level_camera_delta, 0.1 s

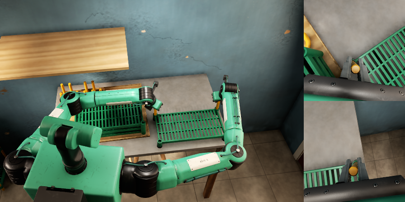R 380 1254 1107, -5 90 44, 99 0 12, 15. L 20 1252 1059, 26 89 38, 81 2 -59, 15. Base. Camera 1363, 0 75 66, 100 0 0

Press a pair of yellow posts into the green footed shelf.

R502507500499500501485 L501506500499500501486 B500500500
